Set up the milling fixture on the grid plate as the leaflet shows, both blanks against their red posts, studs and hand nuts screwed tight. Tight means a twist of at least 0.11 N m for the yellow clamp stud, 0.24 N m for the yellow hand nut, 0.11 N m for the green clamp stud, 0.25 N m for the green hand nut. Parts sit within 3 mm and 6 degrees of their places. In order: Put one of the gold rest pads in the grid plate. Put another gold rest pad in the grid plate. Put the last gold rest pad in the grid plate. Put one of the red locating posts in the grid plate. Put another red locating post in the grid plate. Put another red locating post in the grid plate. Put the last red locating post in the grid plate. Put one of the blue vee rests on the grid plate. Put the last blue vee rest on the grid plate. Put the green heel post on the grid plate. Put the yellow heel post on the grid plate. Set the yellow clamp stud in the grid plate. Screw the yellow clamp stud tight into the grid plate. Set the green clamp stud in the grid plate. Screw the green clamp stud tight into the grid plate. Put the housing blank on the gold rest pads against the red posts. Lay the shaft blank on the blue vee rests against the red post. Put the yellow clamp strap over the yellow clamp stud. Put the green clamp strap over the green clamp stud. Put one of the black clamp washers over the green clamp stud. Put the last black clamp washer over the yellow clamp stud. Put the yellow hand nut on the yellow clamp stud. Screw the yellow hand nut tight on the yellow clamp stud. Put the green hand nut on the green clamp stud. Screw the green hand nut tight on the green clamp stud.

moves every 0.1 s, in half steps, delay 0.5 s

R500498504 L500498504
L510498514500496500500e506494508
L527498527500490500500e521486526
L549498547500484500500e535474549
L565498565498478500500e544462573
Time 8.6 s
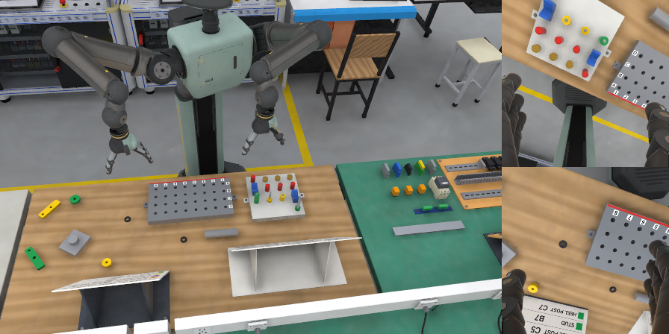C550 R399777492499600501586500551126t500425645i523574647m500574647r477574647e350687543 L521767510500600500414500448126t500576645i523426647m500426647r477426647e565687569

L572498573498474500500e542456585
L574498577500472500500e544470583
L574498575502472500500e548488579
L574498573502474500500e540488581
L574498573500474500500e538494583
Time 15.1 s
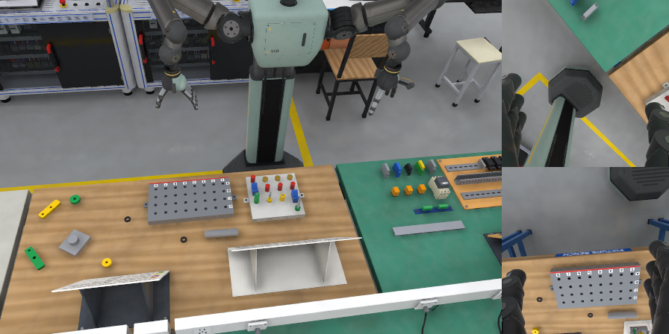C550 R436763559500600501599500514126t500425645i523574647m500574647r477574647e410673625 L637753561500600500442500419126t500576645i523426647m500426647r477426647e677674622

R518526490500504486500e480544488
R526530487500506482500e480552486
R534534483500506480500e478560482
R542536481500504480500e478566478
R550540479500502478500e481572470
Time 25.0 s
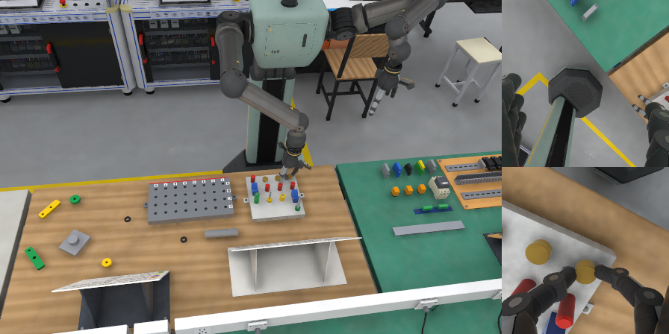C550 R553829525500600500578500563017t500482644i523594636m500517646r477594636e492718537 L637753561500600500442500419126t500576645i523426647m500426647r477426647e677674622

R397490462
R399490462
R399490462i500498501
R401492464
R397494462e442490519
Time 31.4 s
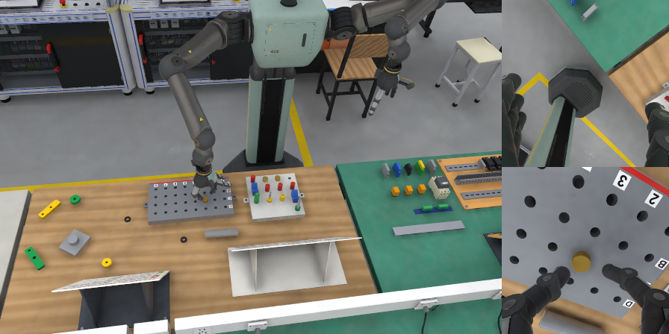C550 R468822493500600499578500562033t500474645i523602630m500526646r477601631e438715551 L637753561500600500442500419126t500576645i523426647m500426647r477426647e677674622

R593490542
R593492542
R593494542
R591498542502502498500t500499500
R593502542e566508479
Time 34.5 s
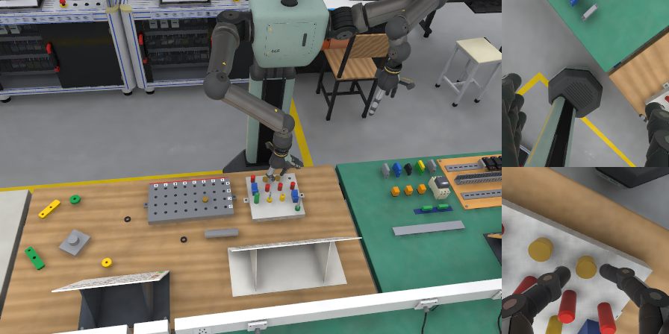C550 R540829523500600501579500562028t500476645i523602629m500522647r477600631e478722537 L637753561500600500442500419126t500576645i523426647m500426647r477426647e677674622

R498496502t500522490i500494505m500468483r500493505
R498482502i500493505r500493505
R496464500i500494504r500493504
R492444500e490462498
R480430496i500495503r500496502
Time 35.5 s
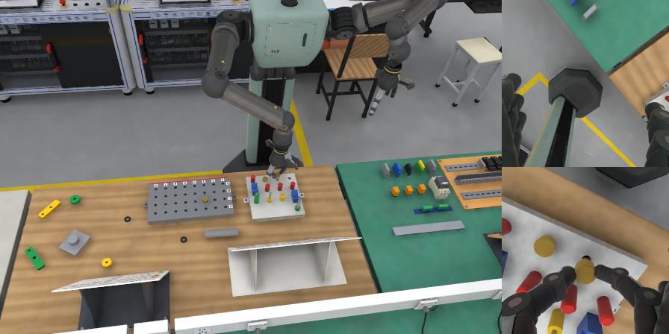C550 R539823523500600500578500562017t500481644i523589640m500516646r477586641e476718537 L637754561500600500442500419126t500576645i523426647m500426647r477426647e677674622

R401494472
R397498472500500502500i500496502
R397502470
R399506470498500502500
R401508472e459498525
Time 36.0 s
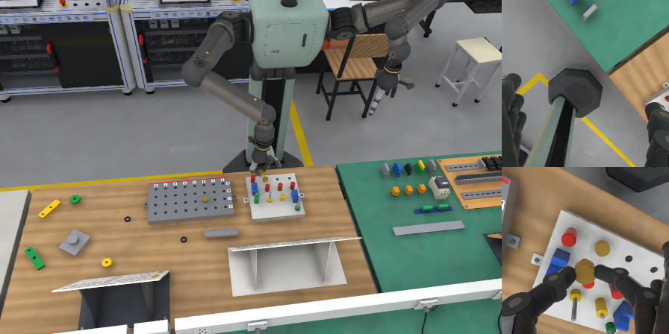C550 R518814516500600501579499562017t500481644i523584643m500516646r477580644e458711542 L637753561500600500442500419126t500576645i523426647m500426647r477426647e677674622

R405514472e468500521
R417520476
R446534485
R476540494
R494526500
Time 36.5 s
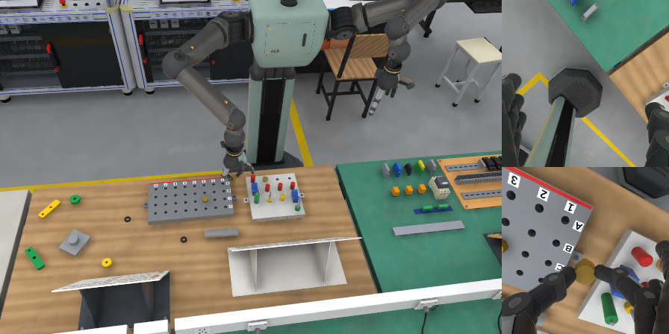C550 R492814508500600501578500562017t500481644i523579645m500516646r477577645e441710550 L637753561500600500442500419126t500576645i523426647m500426647r477426647e677674622

R500508502
hold
hold
hold
hold
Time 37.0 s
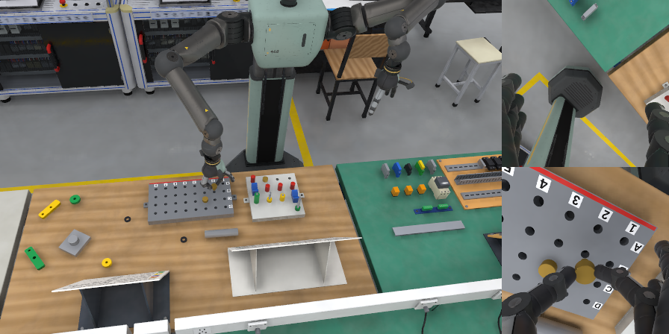C550 R474822503500600501578500562017t500481644i523578645m500516646r477577645e435713553 L637753561500600500442500419126t500576645i523426647m500426647r477426647e677674622

R502498502
hold
hold
hold
R500500504
R500504504
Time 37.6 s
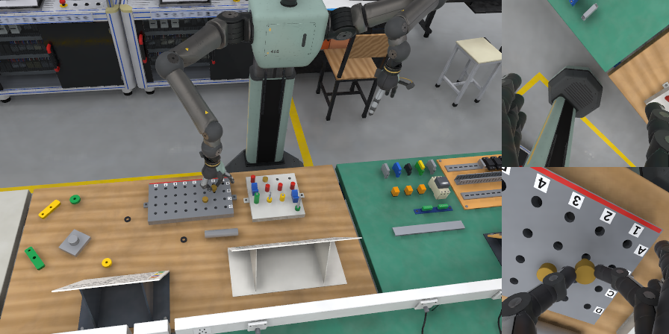C550 R474823503500600500579500562017t500481644i523578645m500516646r477577645e435714553 L637753561500600500442500419126t500576645i523426647m500426647r477426647e677674622

R500508506
R500508504
R500510504
R500510502
R498510502
R500510502
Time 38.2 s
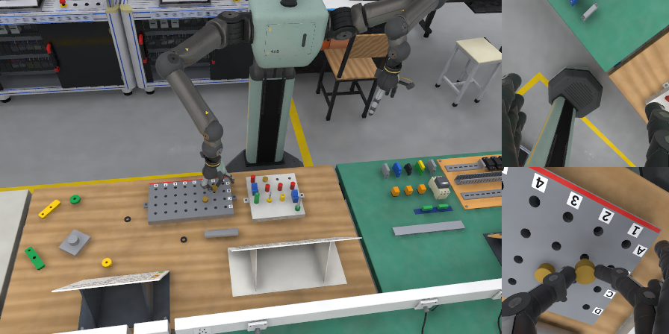C550 R474823503500600500579500562017t500481644i523578645m500516646r477577645e435714553 L637753561500600500442500419126t500576645i523426647m500426647r477426647e677674622

R500508502
R500508502
R500510504
hold
R502500502
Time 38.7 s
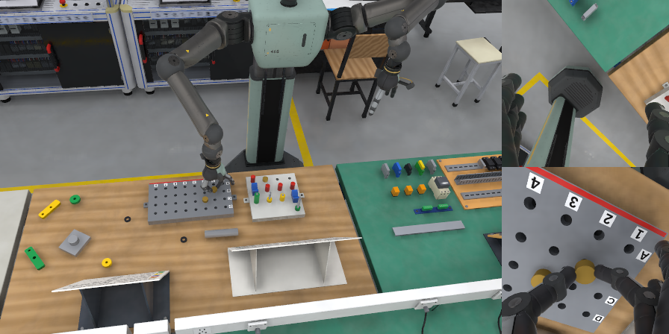C550 R474827503500600500579500562017t500481644i523578645m500516646r477577645e436716553 L637753561500600500442500419126t500576645i523426647m500426647r477426647e677674622

hold
hold
R500498502
hold
hold
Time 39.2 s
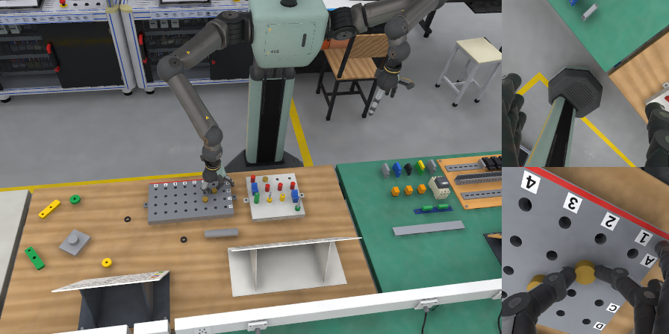C550 R474829504500600500579500562017t500481644i523578645m500516646r477577645e436717552 L637753561500600500442500419126t500576645i523426647m500426647r477426647e677674622

hold
R500498502
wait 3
Rt500518492i500499500m500472486
Rt500508497m500488495
R502500502t500499500i500501500m500500501
Ri500501500m500501500
hold
Rt500500499m500501500
R500500502t500499500m500502500
Rt500495500i500505497m500506500r500506497
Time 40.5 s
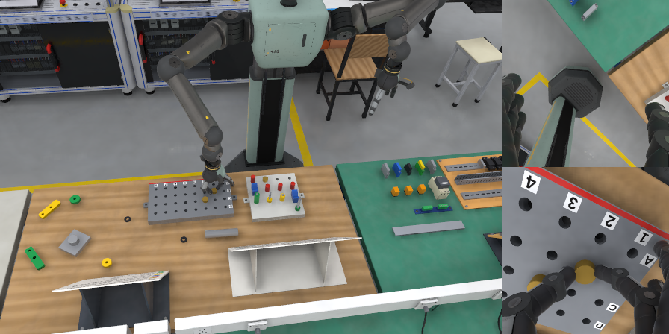C550 R474829504500600500579500562018t500481644i523577645m500517646r477577645e436717552 L637753561500600500442500419126t500576645i523426647m500426647r477426647e677674622

Rt500494500i500513493r500515492
Ri500517489m500505500r500517491
Rt500498500i500516489r500516490
Rr500511492
Ri500507494
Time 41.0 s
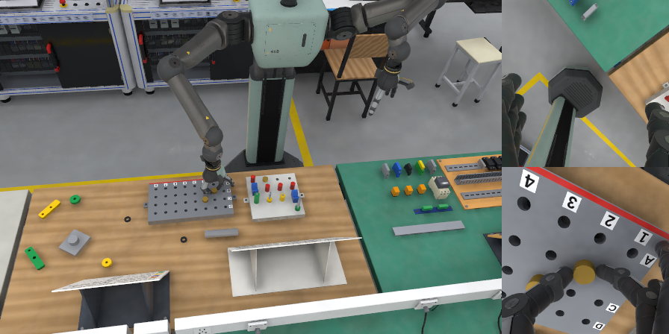C550 R474829503500600500579500562025t500477644i523580645m500520646r477578645e436717552 L637753561500600500442500419126t500576645i523426647m500426647r477426647e677674622

Ri500504496r500504496
R500496502t500501501
R500478502r500503498
R502458502500498500500i500501499r500502498
R526454511500492500500r500504497
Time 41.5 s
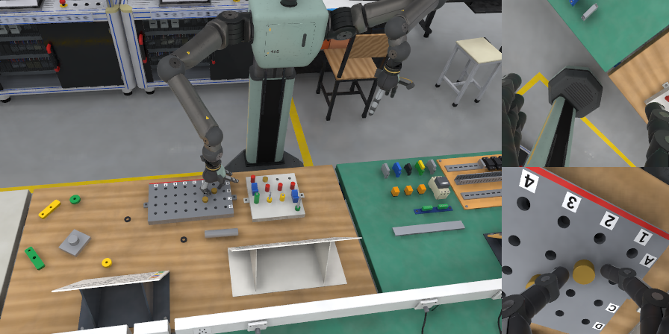C550 R474829504500600500578500562033t500473644i523599632m500524646r477599632e436717552 L637753561500600500442500419126t500576645i523426647m500426647r477426647e677674622

R558460523500484500500t500499500m500501500r500502498
R581470530500478500500
R589476530500474500500e539484475
R593482532500472500500r500503497e549488471
R593488534502474500500t500499500m500501500e557492469
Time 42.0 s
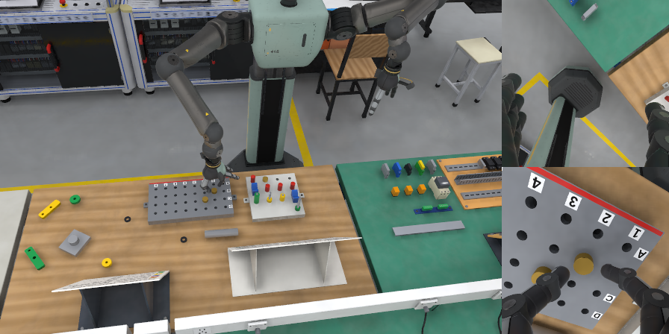C550 R476822504500600500577500564033t500474645i523602629m500524646r477602630e435714553 L637753561500600500442500419126t500576645i523426647m500426647r477426647e677674622

R593494534502474498500
R593496536500474498500
R593500534500474498500r500503497
R589502532500474500500
R571510527500478500500
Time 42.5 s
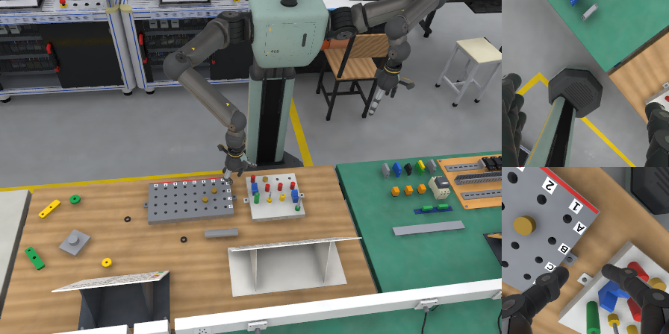C550 R498817511500600500561500579035t500473645i523602629m500525646r477600631e443711548 L637753561500600500442500419126t500576645i523426647m500426647r477426647e677674622

R546520519500486498500e542508487
R520518512500494498500e524508494 Le498502496
R504506504
hold
hold
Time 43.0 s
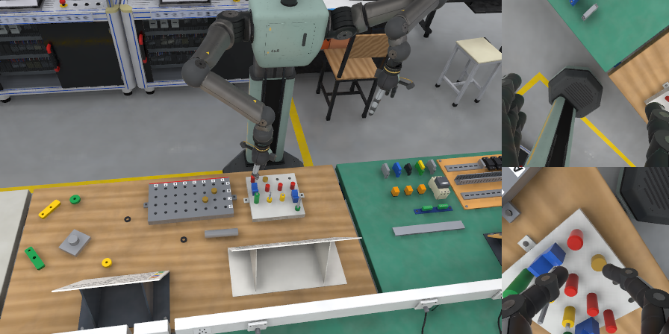C550 R522817520500600500540500592036t500472645i523602629m500526646r477601631e460711541 L637753561500600500442500419126t500576645i523426647m500426647r477426647e677674622

hold
hold
hold
R496500502
hold
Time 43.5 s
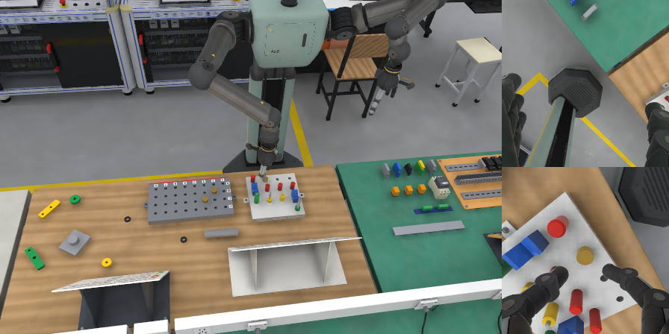C550 R527820521500600500536500593036t500472645i523602629m500526646r477601631e465713539 L637753561500600500442500419126t500576645i523426647m500426647r477426647e677674622

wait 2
R500520500
R500540500500500502500t500502500m500499500r500502498
R498546502t500506500m500495500
R500538502t500509500m500492500
R498520502t500511500m500489500
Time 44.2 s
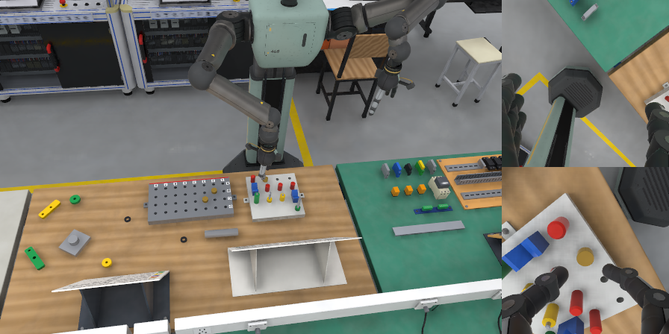C550 R526820521500600500536500593036t500472645i523602629m500526646r477601631e465713539 L637753561500600500442500419126t500576645i523426647m500426647r477426647e677674622

R498504502t500502500m500498500
Rt500507498i500499501m500491497r500502499
Rt500514494i500497503m500478491r500499501
Rt500522489i500495504m500468483r500496504
Rt500522489i500494505m500469483r500494505
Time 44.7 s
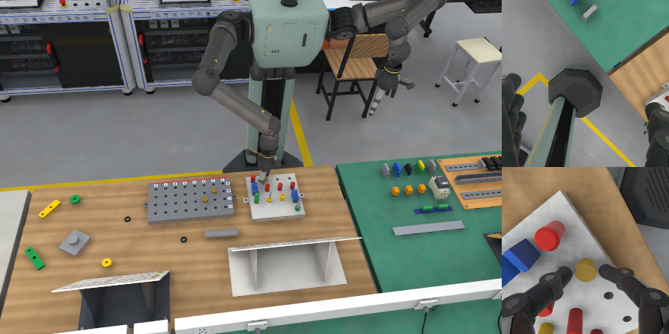C550 R527830521499600501536500593022t500480645i523602629m500519647r477600632e468719539 L637753561500600500442500419126t500576645i523426647m500426647r477426647e677674622

R498496502t500523490i500494505m500468483r500494505
R498482502t500522490i500494505m500467483r500494505
R498466502i500493505r500494504
R498444502i500493504
R494430498i500493504r500497502
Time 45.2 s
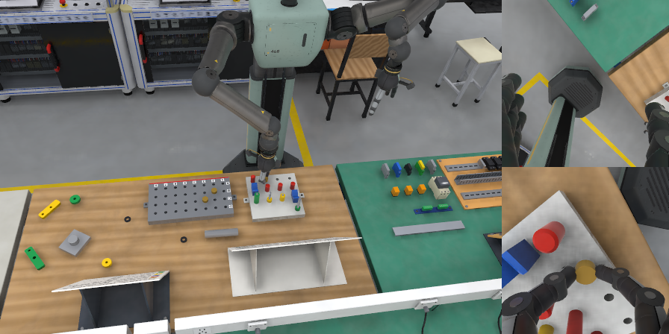C550 R527830521499600501536500593017t500482644i523599632m500517646r477598633e468719539 L637753561500600500442500419126t500576645i523426647m500426647r477426647e677674622

R468434485500504500500i500493504r500496503e470458511
R441448469500510500500i500493504e456464515
R421470460500512500500i500493504r500498501e450482517
R413482452500512500500i500494503r500502499e446488519
R409494456500512500500e454498519
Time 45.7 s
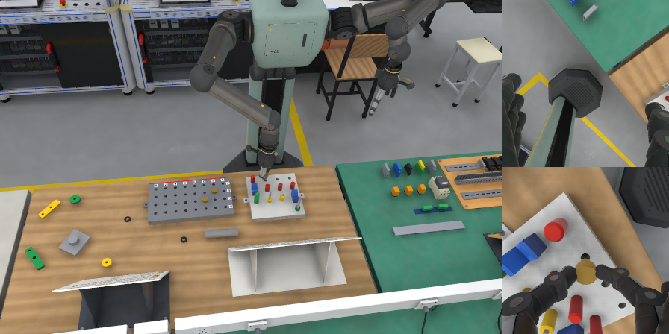C550 R526821521499600500536500593017t500483644i523589639m500517646r477589640e466715539 L637753561500600500442500419126t500576645i523426647m500426647r477426647e677674622

R409494452500512500500e458498519
R413496454500512500500e464500517
R411502454498514502500e470504515
R411506454498514502500e474508513
R415510456500512500500e482510508
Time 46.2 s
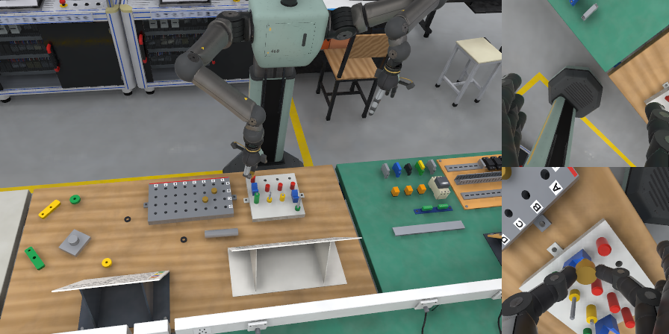C550 R506811510500600500546500589017t500483644i523579645m500517646r477586642e451707545 L637754561500600500442500419126t500576645i523426647m500426647r477426647e677675622

R427524463500510500500e494514502
R449538475500508500500
R474544487
R492540496
R498526502498500502500
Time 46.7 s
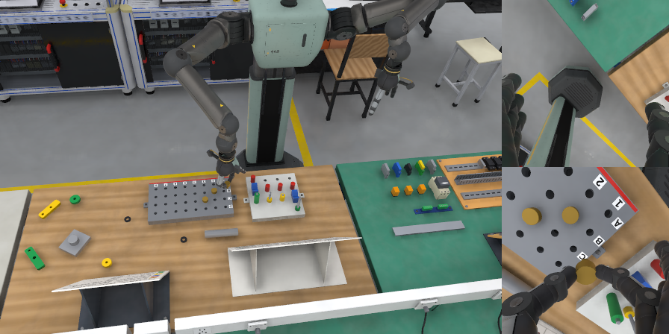C550 R485812498500600500556500583017t500483644i523578645m500517646r477588641e443708548 L637753561500600500442500419126t500576645i523426647m500426647r477426647e677675622

hold
hold
hold
hold
hold
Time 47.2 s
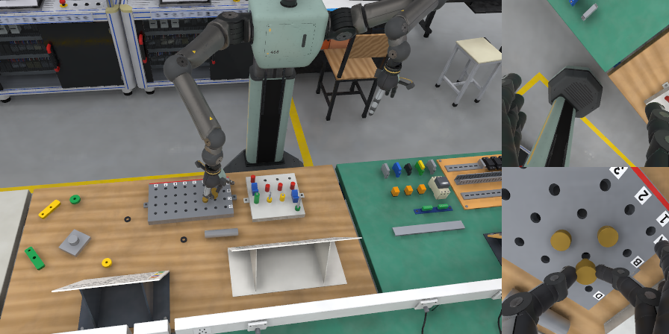C550 R475823493500600501559499580017t500483644i523578645m500517646r477588641e443713548 L637753561500600500442500419126t500576645i523426647m500426647r477426647e677675622

R502496502
hold
hold
R500498502
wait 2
R498502504500500496500
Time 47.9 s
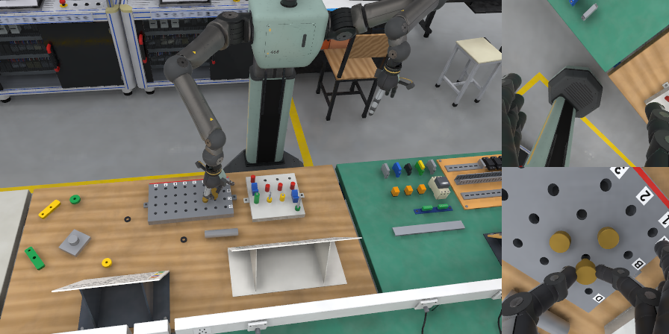C550 R475823493499600501559500580017t500483644i523578645m500517646r477588641e443714548 L637753561500600500442500419126t500576645i523426647m500426647r477426647e677675622

R496506504500500494500
R494508504
R496510504500500498500
R498510502
R500510502
R500508502
R500508502
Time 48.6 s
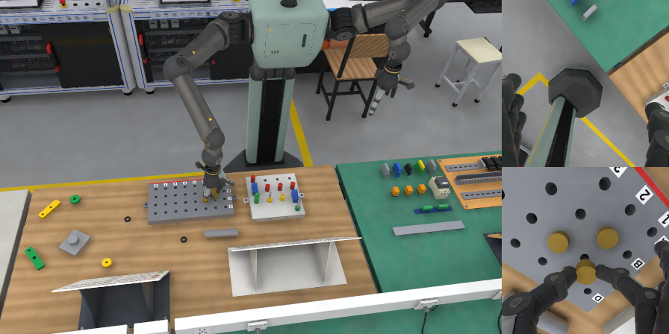C550 R476824493502600500559499580017t500483644i523578645m500517646r477588641e442714548 L637753561500600500442500419126t500576645i523426647m500426647r477426647e677675622

R500510502
R500510502
R498508502
R498504502
R500500502
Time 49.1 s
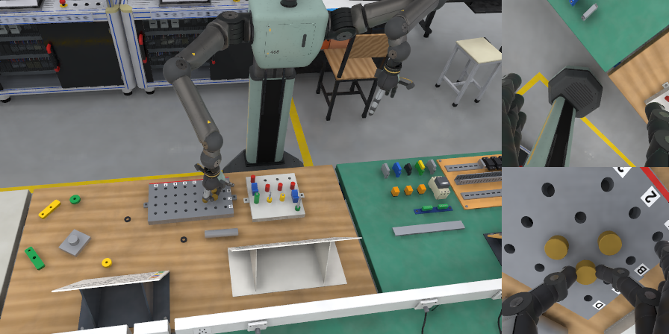C550 R475827493503600501559498580017t500483644i523578645m500517646r477588641e442716548 L637753561500600500442500419126t500576645i523426647m500426647r477426647e677675622

hold
hold
Rt500511496m500482493r500501500
Rt500499500m500499500
Rm500501500
Rr500500501
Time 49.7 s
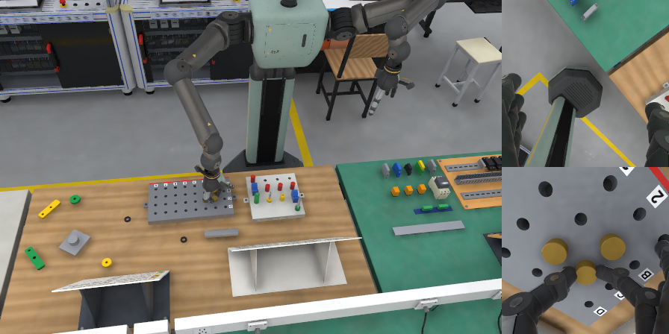C550 R475829493503600501559498580017t500483644i523578645m500517646r477588641e443718548 L637753561500600500442500419126t500576645i523426647m500426647r477426647e677675622

Rt500499500r500498501
Rm500500499r500499501
Rt500494500i500502499m500504500r500501499
Rt500493500i500512493m500505500r500509494
Rt500492501i500514492r500514490
Rt500492501i500514492r500512491
Rt500493501i500511493r500506495
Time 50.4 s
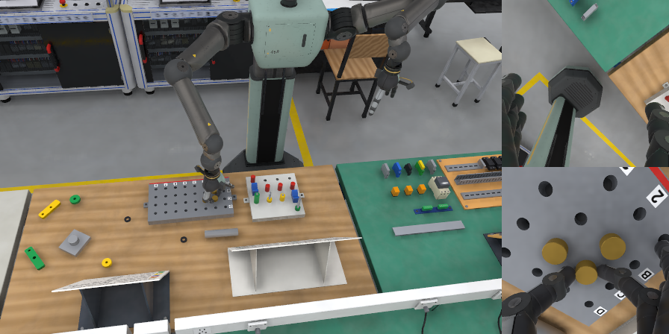C550 R475829493503600500559498580021t500481644i523578645m500520646r477588641e443718548 L637753561500600500442500419126t500576645i523426647m500426647r477426647e677675622

Rt500494501i500510493r500506495
Ri500507494r500506495
hold
R498486502t500497501
R498464502
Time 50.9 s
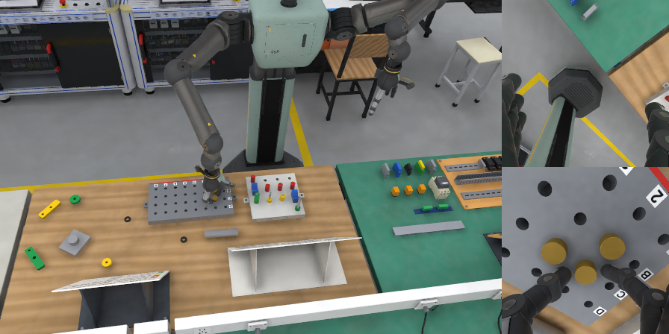C550 R475829493502600500559498580032t500475644i523592638m500524646r477596635e443718548 L637753561500600500442500419126t500576645i523426647m500426647r477426647e677675622

R516450514500504500500t500502500i500501499
R545452533500510500500t500503500
R567462549500514500500t500504500
R577470554500516502500e516484492
R581478556500516502500
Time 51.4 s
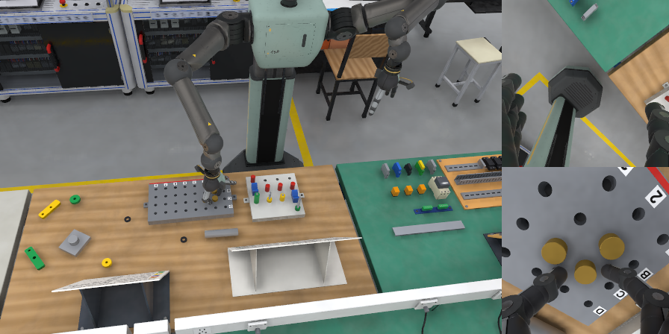C550 R475828493502600500559498580036t500471645i523602630m500525646r477602630e442717548 L637753561500600500442500419126t500576645i523426647m500426647r477426647e677675622

R585484558502516500500
R583490558502516500500
R583494558502516502500
R571502551502514500500
R549514537500510500500e534510485
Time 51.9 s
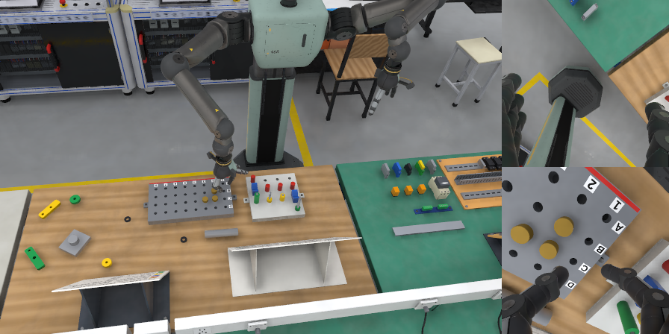C550 R488818502502600500567499574034t500473645i523602629m500525646r477602630e441712549 L637753561500600500442500419126t500576645i523426647m500426647r477426647e677675622

R528518523 Le498498496
hold
hold
hold
hold
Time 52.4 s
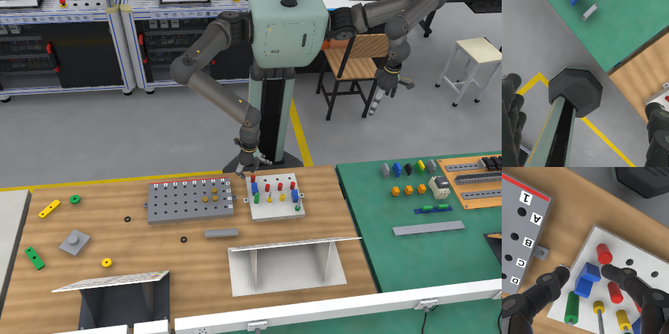C550 R511816517500600500578500563033t500474645i523602629m500525646r477602630e452713544 L637753561500600500442500419126t500576645i523426647m500426647r477426647e677675622

hold
R500520500
R502542500500502500500t500502500m500499500
R500546502t500505500m500496500
R500536502500500500500t500505500
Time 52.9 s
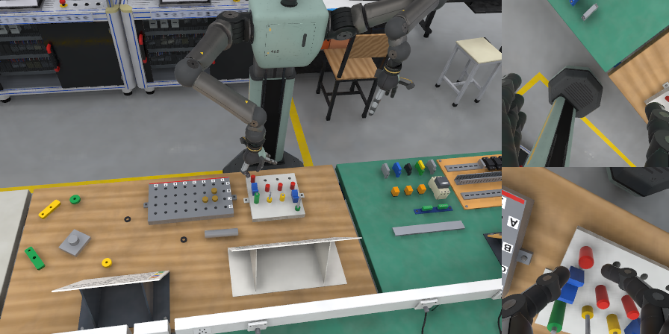C550 R513818519500600500578500562033t500474645i523602629m500525646r477602630e453713543 L637753561500600500442500419126t500576645i523426647m500426647r477426647e677674622

R498520502t500505500m500496500
Rt500505500m500496500
Rt500505500m500496500
Rt500505500m500496500
Rt500505500m500496500
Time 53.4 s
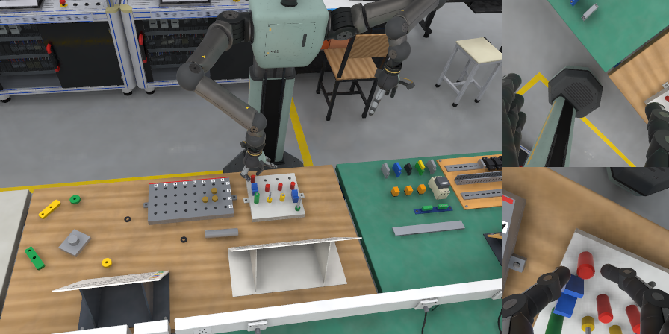C550 R514825519500600500579500562030t500475645i523602629m500524646r477602630e455717542 L637753561500600500442500419126t500576645i523426647m500426647r477426647e677674622

Rt500501500m500500501
R500496502t500508496i500498502m500488495r500499501
R500482502t500516492i500495504m500475488r500496503
R498464500t500522489i500494505m500466482r500493506
R494440500i500494505m500468483r500494505
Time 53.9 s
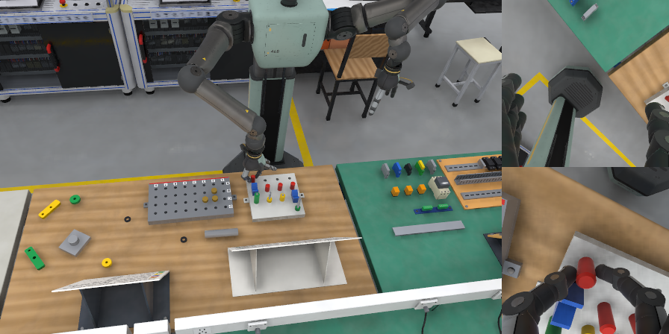C550 R513828519500600500579500562018t500483645i523602629m500518646r477602630e455719542 L637753561500600500442500419126t500576645i523426647m500426647r477426647e677674622

R484424500i500494505m500468483r500494505
R448440495i500493505r500494505
R414466488i500493504r500494504
R396484484i500493504e435486537
R392490484i500493504r500496502e435488541
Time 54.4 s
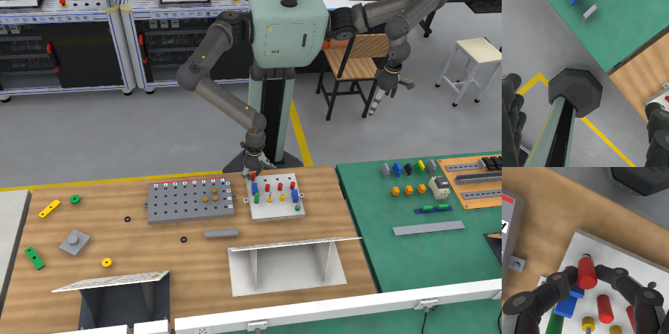C550 R513823519500600500579500562013t500485644i523598633m500516646r477598633e454717543 L637753561500600500442500419126t500576645i523426647m500426647r477426647e677674622

R390492484i500493504r500495503e439492543
R396496486i500493504r500495503
R396500486500500502500i500493503r500495503
R394502484
R396506484
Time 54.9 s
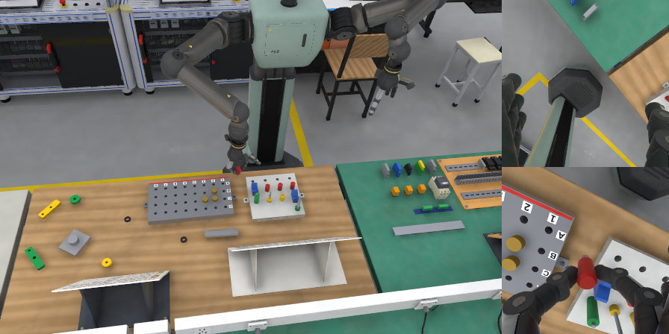C550 R495812516500600500579500562013t500485644i523588640m500516646r477589640e440710550 L637753561500600500442500419126t500576645i523426647m500426647r477426647e677675622

R398510486
R400516488e476504524
R408520488
R438530491
R472538499
